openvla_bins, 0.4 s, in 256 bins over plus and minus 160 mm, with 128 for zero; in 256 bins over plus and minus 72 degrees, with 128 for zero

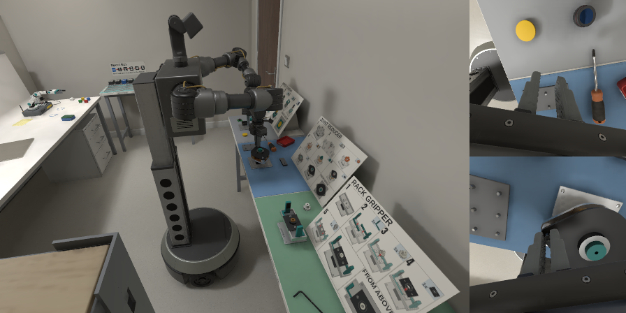R 136 -75 1431, 4 84 55, 58 43 -69, 9. L 108 -218 1604, 4 84 55, 96 11 -24, 22. Base. Camera 818, -4 -84 -55

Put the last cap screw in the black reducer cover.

128 128 128 128 128 128 55 128 128 128 128 128 128 50 128 128 128
